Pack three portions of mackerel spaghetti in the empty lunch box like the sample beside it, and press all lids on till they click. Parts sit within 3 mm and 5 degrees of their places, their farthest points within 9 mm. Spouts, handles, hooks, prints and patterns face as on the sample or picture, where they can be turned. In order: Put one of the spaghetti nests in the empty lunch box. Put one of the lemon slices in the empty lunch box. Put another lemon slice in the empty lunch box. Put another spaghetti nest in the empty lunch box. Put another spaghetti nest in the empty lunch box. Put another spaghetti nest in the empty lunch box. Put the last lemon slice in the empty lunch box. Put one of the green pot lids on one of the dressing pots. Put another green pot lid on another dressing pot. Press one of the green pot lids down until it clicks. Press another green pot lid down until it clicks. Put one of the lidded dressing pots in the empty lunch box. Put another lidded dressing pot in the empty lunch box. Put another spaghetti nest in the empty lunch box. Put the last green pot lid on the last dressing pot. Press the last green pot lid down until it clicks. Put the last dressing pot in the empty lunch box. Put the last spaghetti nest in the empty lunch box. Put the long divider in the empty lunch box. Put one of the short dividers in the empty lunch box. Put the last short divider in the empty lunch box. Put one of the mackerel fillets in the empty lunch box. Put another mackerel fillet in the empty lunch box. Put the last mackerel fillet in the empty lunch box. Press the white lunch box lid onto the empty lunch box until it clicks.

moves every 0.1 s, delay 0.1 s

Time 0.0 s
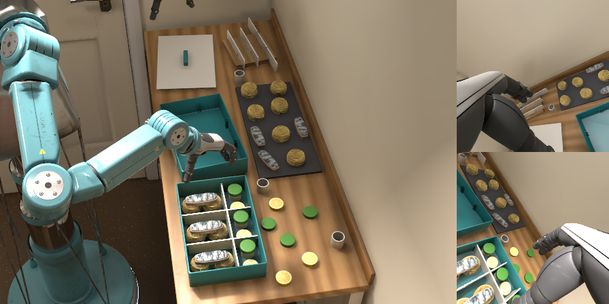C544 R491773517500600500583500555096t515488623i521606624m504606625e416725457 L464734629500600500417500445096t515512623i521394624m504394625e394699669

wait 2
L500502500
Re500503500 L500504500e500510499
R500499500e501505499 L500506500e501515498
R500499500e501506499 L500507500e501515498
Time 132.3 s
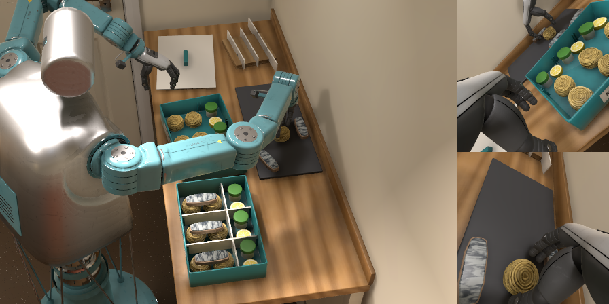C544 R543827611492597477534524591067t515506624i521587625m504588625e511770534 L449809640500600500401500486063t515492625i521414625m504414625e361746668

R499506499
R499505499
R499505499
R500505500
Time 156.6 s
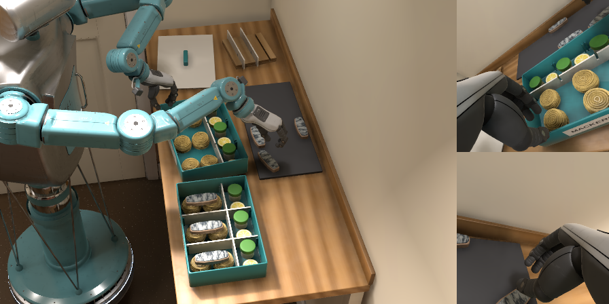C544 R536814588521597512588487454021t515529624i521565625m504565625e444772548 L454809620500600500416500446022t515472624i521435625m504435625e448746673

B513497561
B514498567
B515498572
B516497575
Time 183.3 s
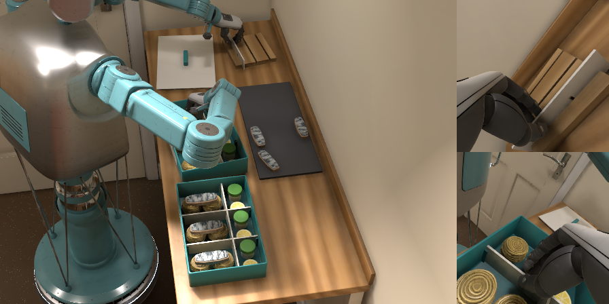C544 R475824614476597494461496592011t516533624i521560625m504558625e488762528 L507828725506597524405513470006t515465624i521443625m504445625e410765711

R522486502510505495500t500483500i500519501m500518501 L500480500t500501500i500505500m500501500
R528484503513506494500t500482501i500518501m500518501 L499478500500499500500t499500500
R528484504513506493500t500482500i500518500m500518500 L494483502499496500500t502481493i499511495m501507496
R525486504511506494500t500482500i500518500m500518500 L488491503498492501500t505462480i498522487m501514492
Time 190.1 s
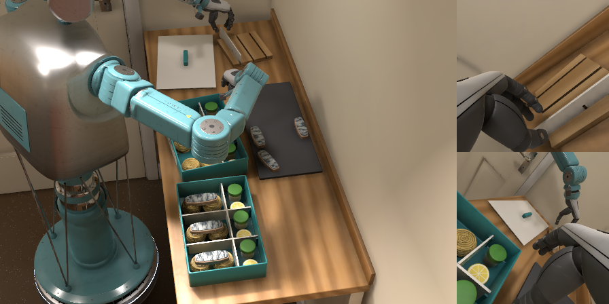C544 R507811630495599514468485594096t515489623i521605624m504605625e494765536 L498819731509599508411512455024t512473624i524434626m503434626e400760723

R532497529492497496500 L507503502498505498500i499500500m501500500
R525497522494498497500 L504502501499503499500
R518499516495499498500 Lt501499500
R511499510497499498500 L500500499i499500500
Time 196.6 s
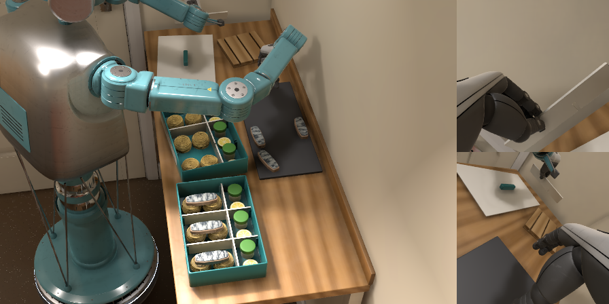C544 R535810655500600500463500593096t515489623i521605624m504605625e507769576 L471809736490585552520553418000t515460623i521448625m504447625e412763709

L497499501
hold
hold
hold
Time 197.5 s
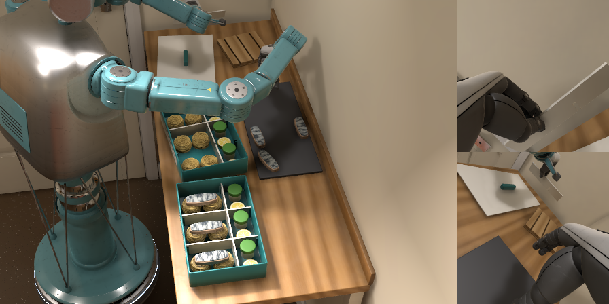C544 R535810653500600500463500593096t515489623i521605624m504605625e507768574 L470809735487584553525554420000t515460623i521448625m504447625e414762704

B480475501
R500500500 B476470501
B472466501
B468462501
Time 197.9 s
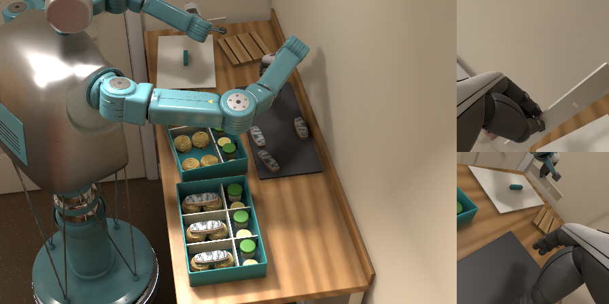C544 R536810640500600500463500593096t515489623i521605624m504605625e508768561 L471809721487584553525554420000t515460623i521448625m504447625e415762691

B465458501
B463455502
B461452502
B458449502
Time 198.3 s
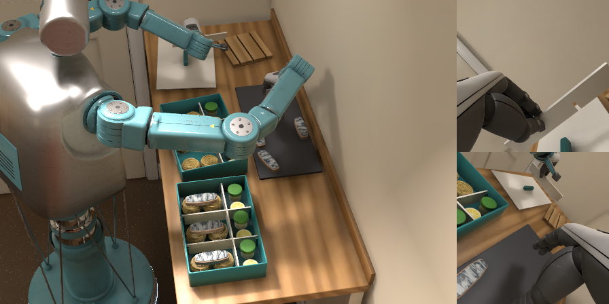C544 R537810617500600500462500593096t515489623i521605624m504605625e510768538 L472809698487584553526554420000t515460623i521448625m504447625e416762667

B457447502
B456446502
B456446502
B455446502
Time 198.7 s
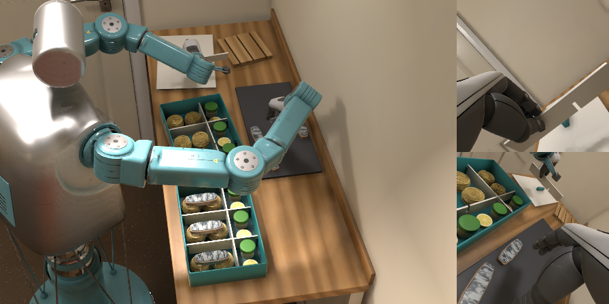C544 R539810588500600500462500592096t515489623i521605624m504605625e512768508 L473809668487584553526554420000t515460623i521448625m504447625e418762637

B456447502
B457448502
B458449502
B460451502
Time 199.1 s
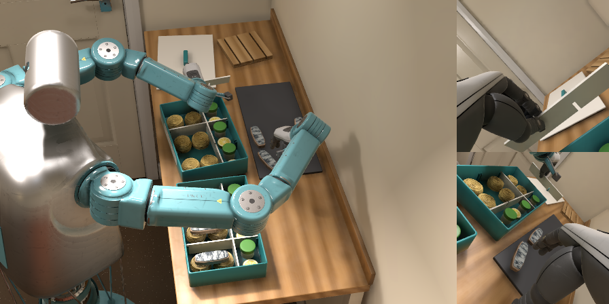C544 R541809558500600500461500592096t515489623i521605624m504605625e515768478 L475809638486584553527554420000t515460623i521448625m504447625e419762607

B463454501
B465458501
B468462502
B472466502
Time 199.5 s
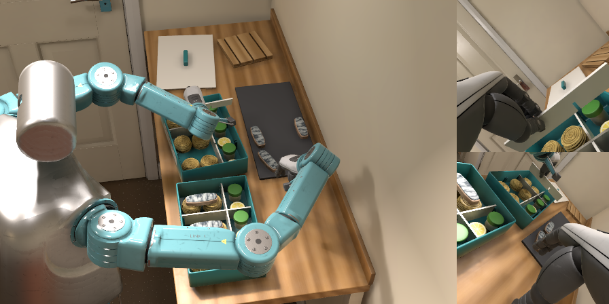C544 R543810532500600500461500592096t515489623i521605624m504605625e517768452 L476809611486584553527554420000t515460623i521448625m504447625e421762580

Lt508455469i496537475m501517490 B476470501
B479475500
B484480501
B488485501
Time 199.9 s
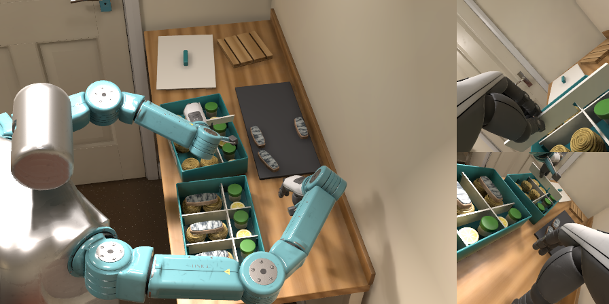C544 R545810515500600500460500592096t515489623i521605624m504605625e519768435 L478809594486584552527554421000t515460623i521449625m504447625e423762563

B493491500
hold
hold
hold
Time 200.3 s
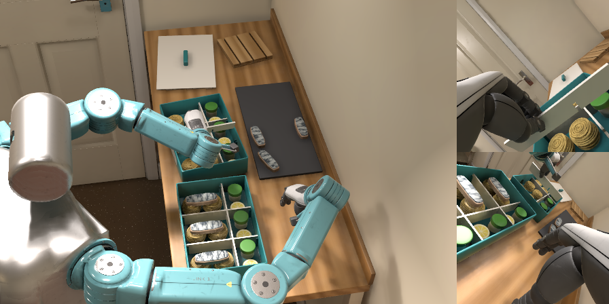C544 R545810509500600500460500592096t515489623i521605624m504605625e520768430 L478808589486584553527554421000t515460623i521449625m504447625e423762557

hold
hold
hold
hold
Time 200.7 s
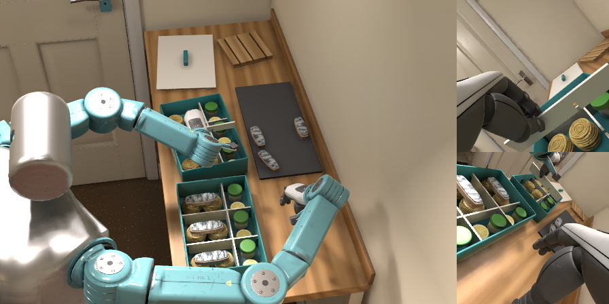C544 R545810510500600500460500592096t515489623i521605624m504605625e519768430 L478809589486584552527554421000t515460623i521449625m504447625e423762557

L505503495
L509505490501500499500
L507504492
L502501497
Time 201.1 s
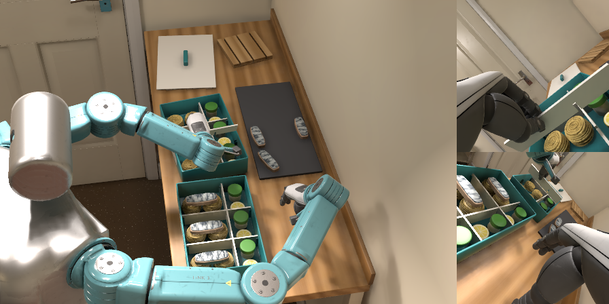C544 R545810510500600500460500592096t515489623i521605624m504605625e519768430 L480810586487584553528554421000t515460623i521449625m504447625e425763554

hold
hold
L500504500501500498500
L501507501502499496500e498510501
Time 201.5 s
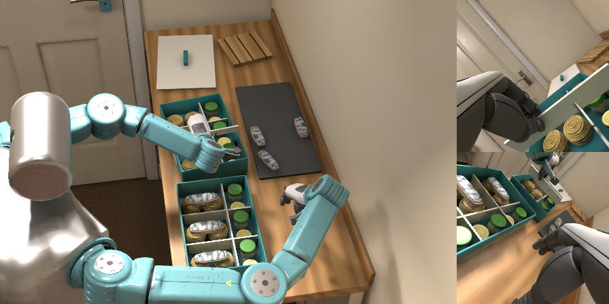C544 R545810510500600500460500592096t515489623i521605624m504605625e519768430 L480810586487584553528555421000t515460623i521449625m504447625e425764554

L500509501
L499508500500500498500
L498507499
L497505499500500500500
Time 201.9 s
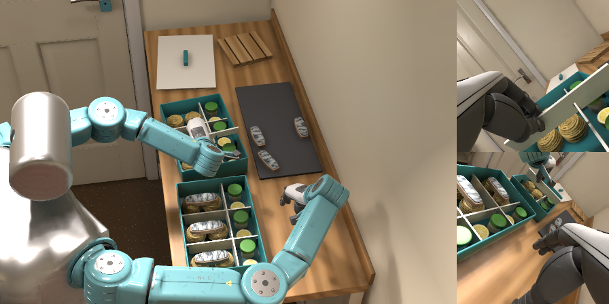C544 R545810510500600500460500592096t515489623i521605624m504605625e520768430 L480814586490583554531554422000t515460623i521449625m504447625e425767554

L498505499500500502500
L500505500499500503500
L502506500499500503500
L502506500499500503500
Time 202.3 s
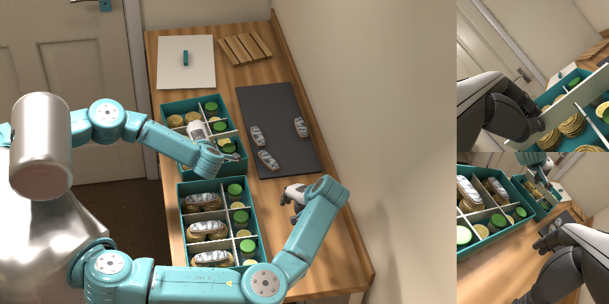C544 R545810510500600500460500592096t515489623i521605624m504605625e520768430 L480816586488584554529555422000t515460623i521449625m504447625e425768554

L501504500
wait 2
L500500500
hold
Le499505501
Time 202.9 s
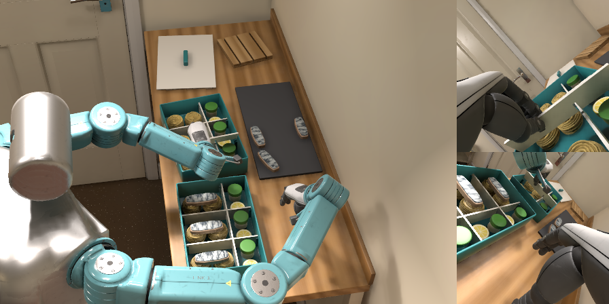C544 R545810510500600500460500592096t515489623i521605624m504605625e519768430 L480817586486584553528555421000t515460623i521449625m504447625e425770552

L501501500
L500503500
L500505500
L500507500
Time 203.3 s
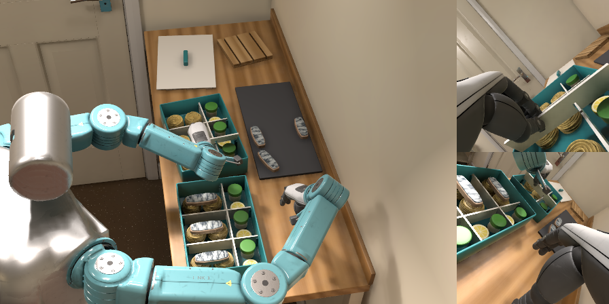C544 R545810510500600500460500592096t515489623i521605624m504605625e520768430 L480818586486584553528555421000t515460623i521449625m504447625e425771552

L500506500
L500505500
L500504500499500499500
L500502502494500498500
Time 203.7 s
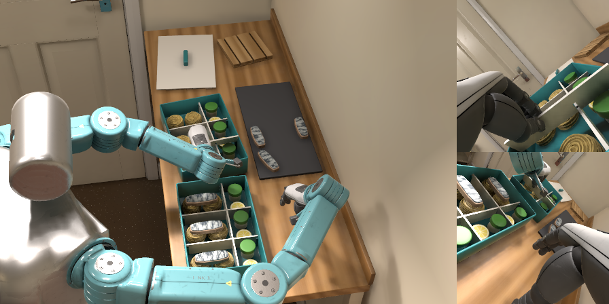C544 R545810510500600500460500592096t515489623i521605624m504605625e520768430 L480821586486584553528555421000t515460623i521449625m504447625e425773551

L499500504487500496500t507455470i496537474
L498498505483500495500
L498498506482500495500
L498499507482500495500
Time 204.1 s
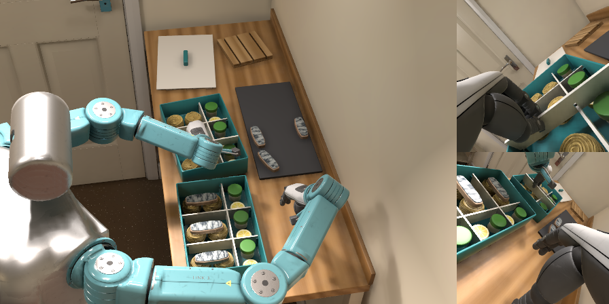C544 R545810510500600500460500592096t515489623i521605624m504605625e519768430 L480821587492593536531537412000t514460623i521449625m504447625e422771557

L498500507483500495500
L498501505489500497500
L499502503
L500503501
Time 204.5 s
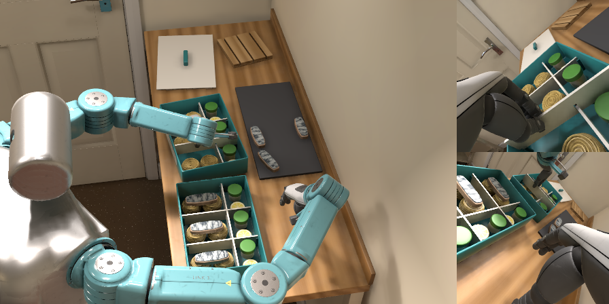C544 R545810510500600500460500592096t515489623i521605624m504605625e519768430 L479821589497598517532517407000t514460623i521449625m504447625e417769564

L500503501
hold
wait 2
L500499500
L500497500
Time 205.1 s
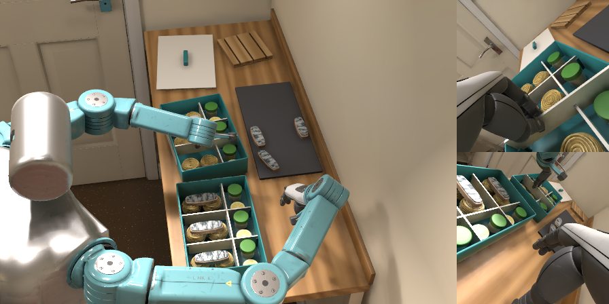C544 R545810510500600500460500592096t515489623i521605624m504605625e519768430 L479822589497598517532518407000t514460623i521449625m504447625e417770564

L500494500
L500494500
L500494500
hold
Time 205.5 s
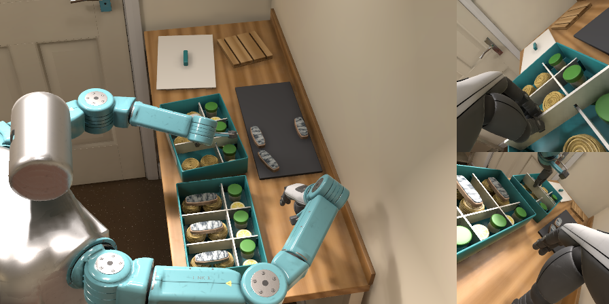C544 R545810510500600500460500592096t515489623i521605624m504605625e520768430 L480820589497598517532518407000t514460623i521449625m504447625e417769565

hold
hold
L500499501
L500496500500500501500
L500494500
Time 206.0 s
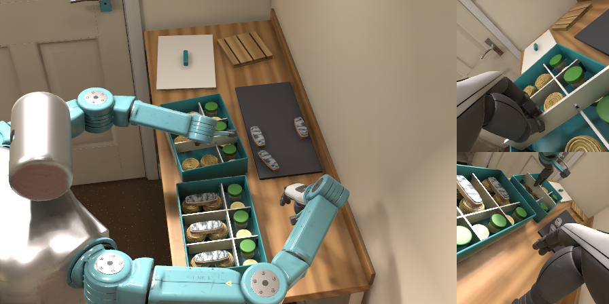C544 R545810510500600500460500592096t515489623i521605624m504605625e520768430 L479819589497598518532518407000t514460623i521449625m504447625e417768565

L501494500
L501495500
hold
Lt509455470
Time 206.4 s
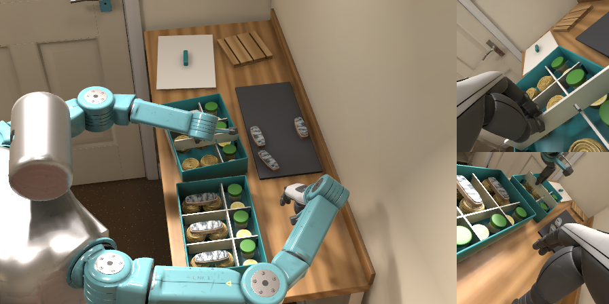C544 R545810510500600500460500592096t515489623i521605624m504605625e520768430 L480817589496598518532518407000t514460623i521449625m504447625e417767564

hold
hold
L500501498505499501500
L501501496511498503500
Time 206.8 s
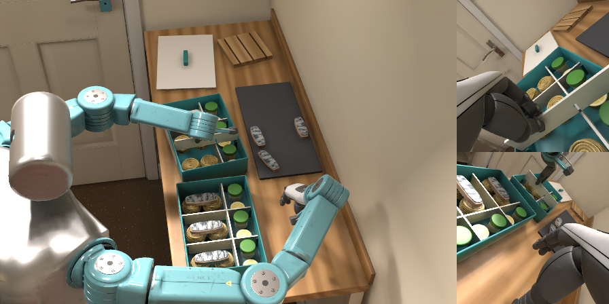C544 R545810510500600500460500592096t515489623i521605624m504605625e520768430 L480817589496598518532518407000t515460624i521449625m504447625e417767564

L502502494515498504500
L502502493517498505500
L501501494516498504500
L501501495514498503500
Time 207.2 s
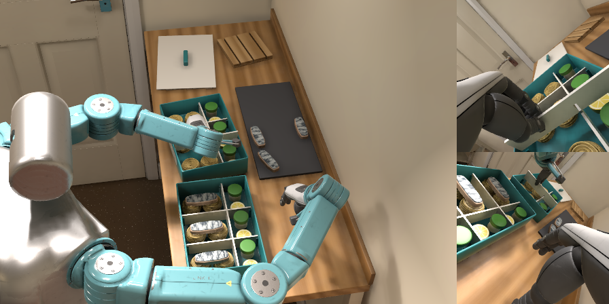C544 R545810510500600500460500592096t515489623i521605624m504605625e520768430 L480817588490593536533538414000t515460624i521449625m504447625e422769557

L501502496510499503500
L501501497506499502500
L501500499503500501500
hold
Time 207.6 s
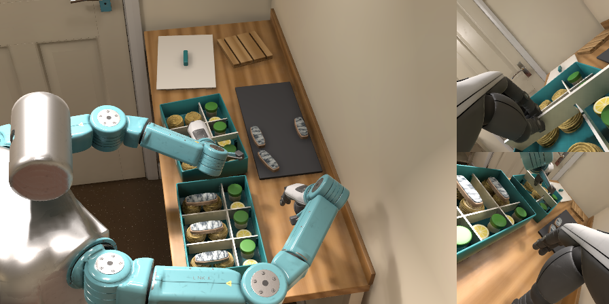C544 R545810510500600500460500592096t515489623i521605624m504605625e520768430 L480817587485585550533552421000t515460624i521449625m504447625e426772551

hold
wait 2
L499501500
L499503500
L500505500
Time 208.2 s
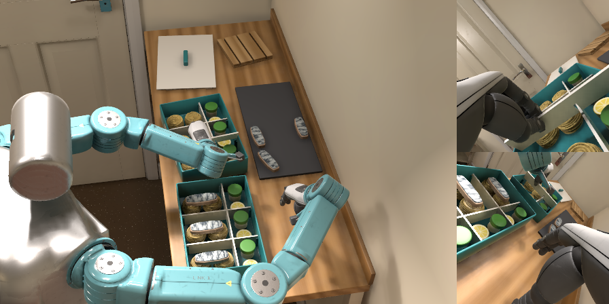C544 R545810510500600500460500592096t515489623i521605624m504605625e520768430 L480818587485585551533553422000t515460624i521449625m504447625e426772551

L500506500
L500506499
L500505500
L500504500499500500500
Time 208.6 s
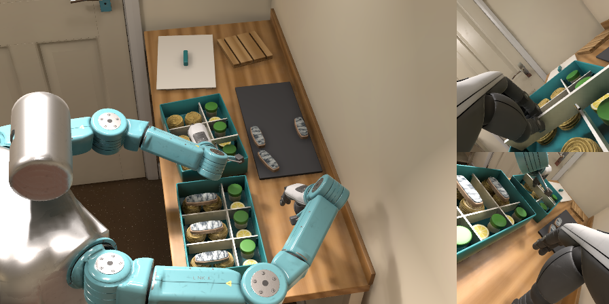C544 R545810510500600500460500592096t515489623i521605624m504605625e520768430 L480820587485585551533553422000t515460624i521449625m504447625e426774550

L499502502494500498500
L499500504487500496500
L499498506483501495500i496537473m501517490
L498498506482501495500
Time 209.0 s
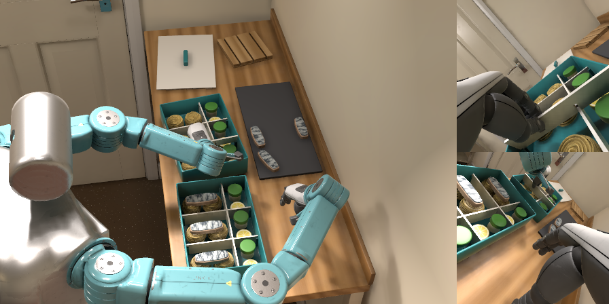C544 R545810510500600500460500592096t515489623i521605624m504605625e520768430 L480821587487589543534545417000t515460624i521449625m504447625e424773553

L498499506482500495500
L498500506483500495500
L499501504489500496500m502516491
L500502502
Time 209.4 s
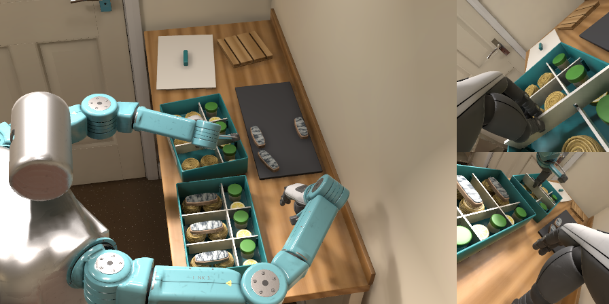C544 R545810510500600500460500592096t515489623i521605624m504605625e520768430 L479821589495598519536519409000t515460624i521449625m503447625e419770562

L500503500
L500503500
hold
L500501500
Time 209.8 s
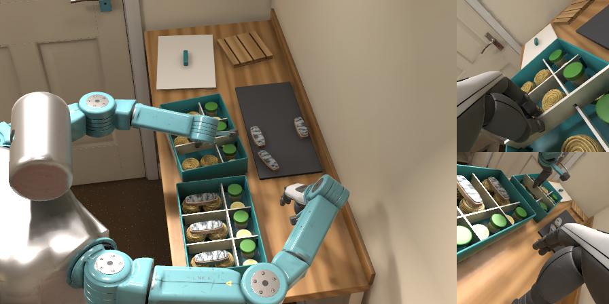C544 R545810510500600500460500592096t515489623i521605624m504605625e520768430 L479822590496599515536515408000t514460624i521449625m503447625e418771563

hold
hold
L500502500
L499503500
L499503499
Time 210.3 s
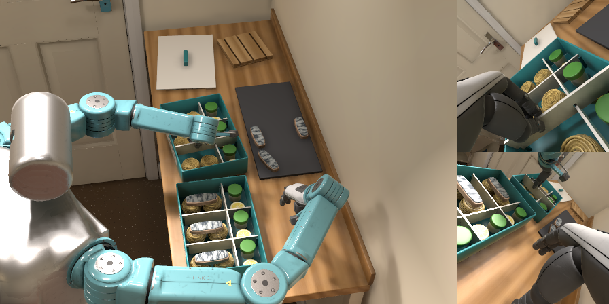C544 R545810510500600500460500592096t515489623i521605624m504605625e520768430 L479823590496599515536516408000t514460624i521449625m503447625e418771563

L499502499
hold
L501501500
L502502500
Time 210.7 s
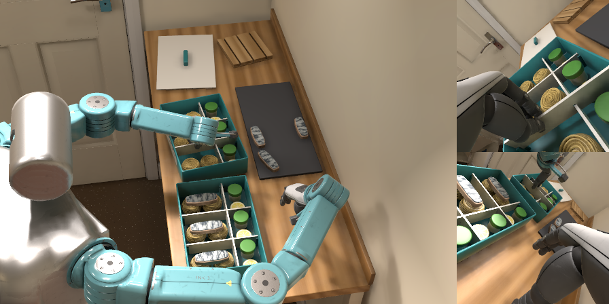C544 R545810510500600500460500592096t515489623i521605624m504605625e520768430 L479823590496599515536516408000t514460624i521449625m503447625e418772563

hold
L500501500
hold
L498501499
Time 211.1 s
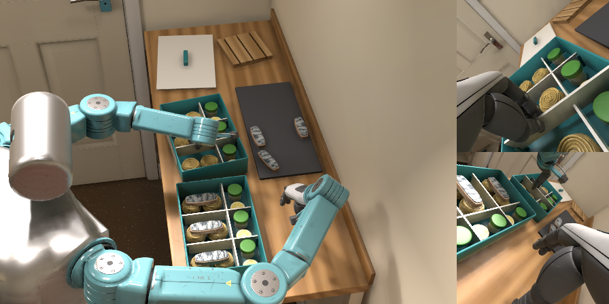C544 R545810510500600500460500592096t515489623i521605624m504605625e519768430 L480824590496599515536516408000t514460624i521449625m503447625e418772563

L498501499
L500502500
L501503500
L501504499
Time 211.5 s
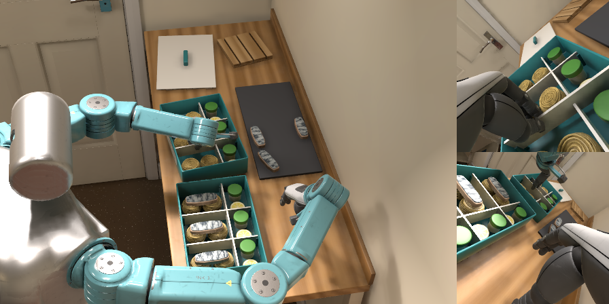C544 R545810510500600500460500592096t515489623i521605624m504605625e520768430 L479824590496599515536516408000t514460624i521449625m503447625e418772563

L500506499
L500507499
L500506499
L500504499
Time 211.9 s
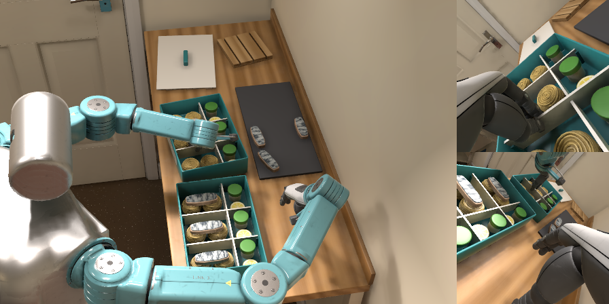C544 R545810510500600500460500592096t515489623i521605624m504605625e520768430 L479827590496599515536516408000t514460624i521449625m503447625e418773562

hold
hold
hold
L501501499t504475489i498521489m502508496
L501502499t499500500i500501500m500501500
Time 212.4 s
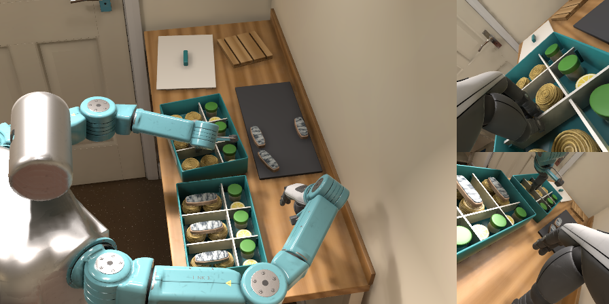C544 R545810510500600500460500592096t515489623i521605624m504605625e520768430 L479827590496599515536516408000t514460624i521449625m503447625e418774562

Lt500501500i500499500m500499500
L500502499t500501500i500499500m499499500
L500499499t500501499i500499499m500498499
L500495500t500502499i500498499m500498499
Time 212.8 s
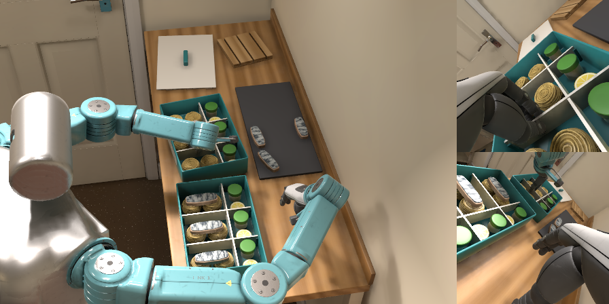C544 R545810510500600500460500592096t515489623i521605624m504605625e520768430 L479828590496599515536515408002t514462624i521446626m503444626e418774562

L500489500t501508500i500490499m500492499
L501486500500501500500t501513501i500483499m500486500
L505488500501505500500t501517501i500480499m501483500
L511493501501510501500t500519500i500481500m501482500
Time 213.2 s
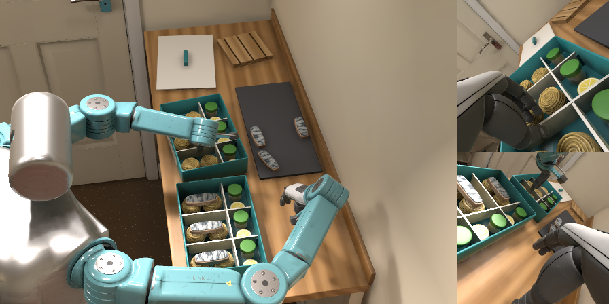C544 R545810510500600500460500592096t515489623i521605624m504605625e519768430 L480824590497599515535516408022t515471624i521435625m503434625e418772563

L519494501501516501500t500519500i500483501m501483500
L525493500502522501500t500520500i500483501m500482500
L528491500503526501500t500519500i500483500m500482500
L530491501503528500500t500519499i500483499m500482500
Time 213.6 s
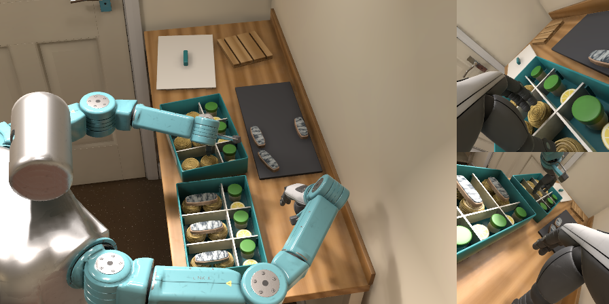C544 R545810510500600500460500592096t515489623i521605624m504605625e520768430 L489821590499598518509518402066t515494625i521412626m504413625e418770563

L531491501502529500500t500515499i500488500m500485500
L531491501502529499500i500491499
L531490501503529499500e497492505
L529491502503528499500
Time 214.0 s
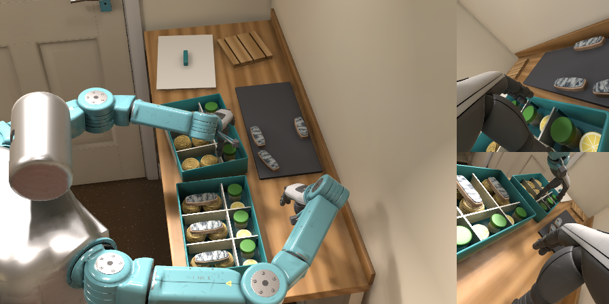C544 R545810510500600500460500592096t515489623i521605624m504605625e520768430 L502817590507598520468522408096t515511623i521397625m504396625e417768564

L525492502502524499500
L521494501501520498500
L517495501501515498500
L511497501501510499500
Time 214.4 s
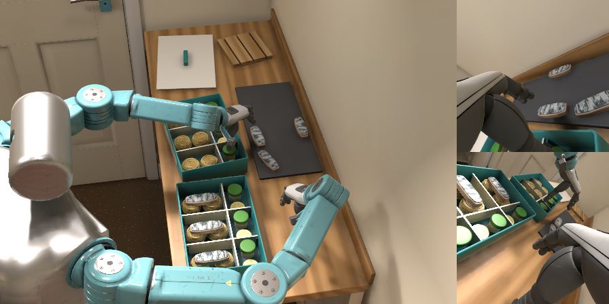C544 R545810510500600500460500592096t515489623i521605624m504605625e519768430 L513813591515597520439525425096t515512623i521399626m504395625e417766565

L506498500500506499500
hold
hold
hold
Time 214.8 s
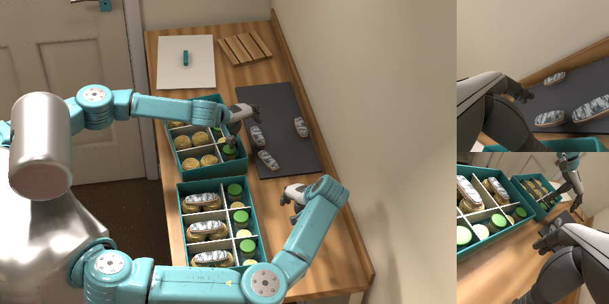C544 R545810510500600500460500592096t515489623i521605624m504605625e519768430 L515813591518597519434526429096t515512623i521399626m504395625e417766565

L500502500
L500504500
L500506500
L500506500
L499506500
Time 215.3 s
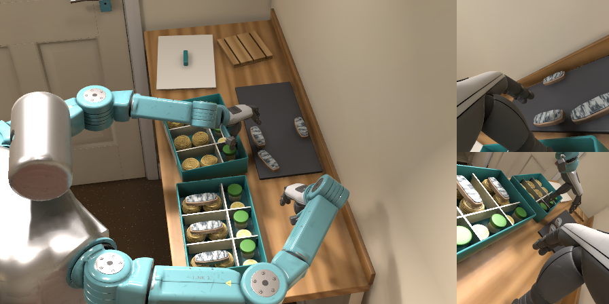C544 R545810510500600500460500592096t515489623i521605624m504605625e519768430 L515814591518597519434526429096t515512623i521399626m504395625e417767565

L499506500
L500506501
L500505500
L500505500
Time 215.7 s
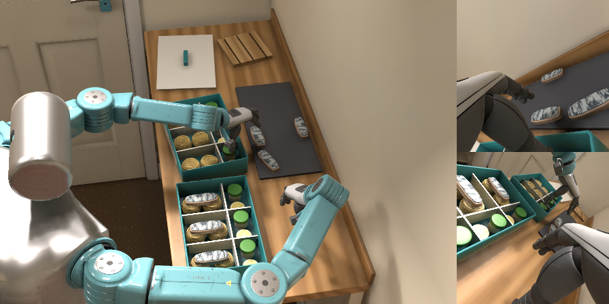C544 R545810510500600500460500592096t515489623i521605624m504605625e519768430 L515817591518597519434526429096t515512623i521399626m504395625e417769565

L499506501
L500506500
L500506500
L500506500
